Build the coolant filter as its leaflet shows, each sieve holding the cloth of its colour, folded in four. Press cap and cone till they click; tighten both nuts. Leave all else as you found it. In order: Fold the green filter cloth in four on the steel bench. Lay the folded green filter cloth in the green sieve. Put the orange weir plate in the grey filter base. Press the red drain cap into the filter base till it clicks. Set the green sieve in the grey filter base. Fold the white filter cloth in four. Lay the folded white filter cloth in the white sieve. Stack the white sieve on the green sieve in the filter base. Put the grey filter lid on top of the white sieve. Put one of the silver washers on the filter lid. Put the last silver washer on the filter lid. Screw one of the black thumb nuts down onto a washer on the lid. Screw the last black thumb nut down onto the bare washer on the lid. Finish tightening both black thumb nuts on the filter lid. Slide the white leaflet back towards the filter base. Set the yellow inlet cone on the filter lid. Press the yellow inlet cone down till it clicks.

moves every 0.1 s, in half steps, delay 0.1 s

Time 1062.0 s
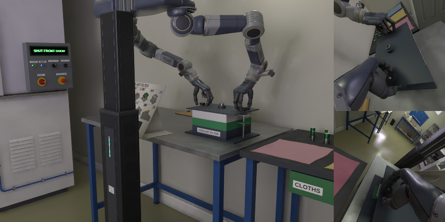C510 R593562625500600500416500446044t515517624i524576625m506576625r490540566l478539559e589467588 L547563675500600500411500546046t515484624i524423625m506423625r490460566l478461559e469487737

Rt500504500i500496500m500496500
Rt500503500i500496500m500496500
Rt500503500i500496500m500496500
Rt500503500i500496500m500496500
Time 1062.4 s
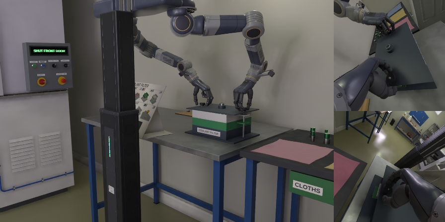C510 R593562625500600500416500446032t515523624i524569625m506570625r490540566l478539559e589467588 L547563675500600500411500546046t515484624i524423625m506423625r490460566l478461559e469487737

Rt500503500i500496500m500496500
Rt500504500i500501500m500496500
Rt500504500m501500500
Rt500501500i499499500m500499500
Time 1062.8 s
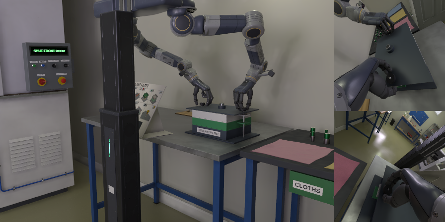C510 R593562625500600500416500446027t515525624i524567625m506566625r490540566l478539559e589467588 L547563675500600500411500546046t515484624i524422625m506423625r490460566l478461559e469487737

Rt501510498i499493499m500495498r500500499l501500499
Rt502519494i498488497m499489496r500500497l501500497
Rt502526491i498485496m499485494
Rt502522492i498487496m499488495r500500497
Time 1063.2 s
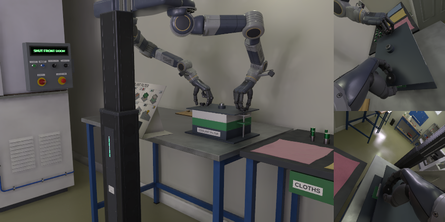C510 R593562625500600500416500446024t515528624i524567625m506566625r490540565l479539558e589467588 L547563675500600500411500546046t515484624i524423625m506423625r490460566l478461559e469487737

Rt502518494i499489497m500490496r500500497l501501498
Rt502518495m500491497l501501498
Rr500500497l501501498
Rr500500497l500500498
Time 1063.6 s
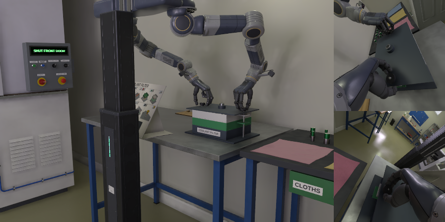C510 R593562625500600500416500446023t515528624i524566625m506565625r490540561l479540555e589467588 L547563675500600500411500546046t515484624i524422625m506423625r490460566l478461559e469487737

hold
R497500500500512500500r500501497l500500498
R497500500500526500500
R497500500500522500500
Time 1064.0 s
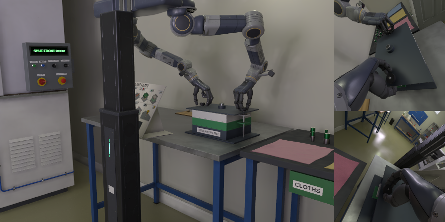C510 R593562625500600500414500449023t515528624i524566625m506565625r490540558l479540553e589467587 L547563675500600500411500546046t515484624i524423625m506423625r490460566l478461559e469487737

Rr500501499l500501499
R497500500501502498500t502520494i498489497m500490496
Rt503522492i498487496m500489495r500501499
R497500500500500500500t503525491i498486496m500488495r499501499l500501499
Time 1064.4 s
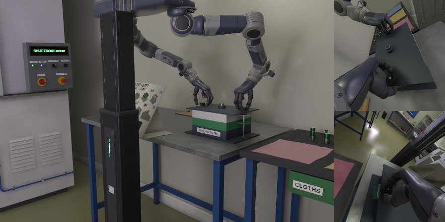C510 R593562625500600500409500458022t515528624i524566625m506564625r490541557l479541551e589467585 L547563675500600500411500546046t515484624i524422625m506423625r490460566l478461559e469487737

Rt503526491i498485496m500487495
Rt503523492i498487496m500489495r499502499
R497500498500516500500t504526491i497485496m500487495
R497500498500538500500r500501500
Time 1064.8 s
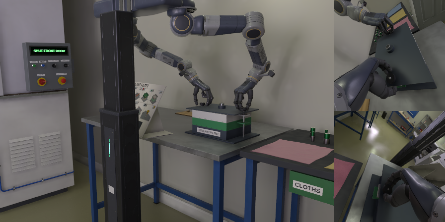C510 R593562625500600500409500459022t515528624i524566625m506564625r490543556l478542550e589468584 L547563675500600500411500546046t515484624i524422625m506423625r490460566l478461559e469487737

R498500499500552500500
R498500499501558498500t504527490i498486495
R497500498501560498500
R496500499500558500500
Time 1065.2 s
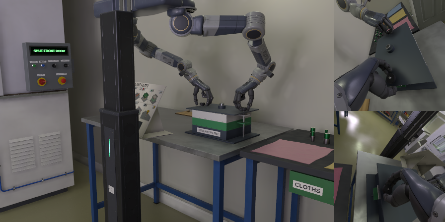C510 R593562625500600500400500492022t514528624i524566626m507564625r490543556l478542550e588469578 L547563675500600500411500546046t515484624i524423625m506423625r490460566l478461559e469487737

R497500500500556500500
R497500500500558500500
R496500499500558500500
R496500499501558498500
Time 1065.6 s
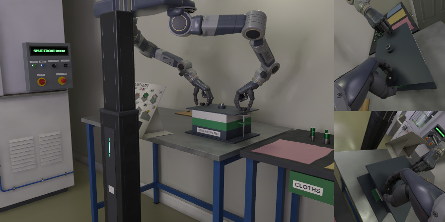C510 R593562625500600499407500536022t514528624i524565625m507564625r490543556l478542550e585469567 L547563675500600500411500546046t515484624i524423625m506423625r490460566l478461559e469487737

R496500499501558498500t506527490
R496500499500556500500
R496500499500556500500
R496500499500558500500
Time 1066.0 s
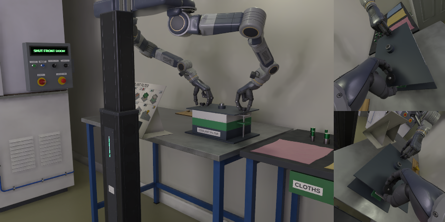C510 R593563625500600500435500576022t514528624i524565625m507564625r490543556l478542550e579467554 L547563675500600500411500546046t515484624i524423625m506423625r490460566l478461559e469487737

R496500499500558500500
R494500501501556498500
R494500501501556498500
R494500501500556500500
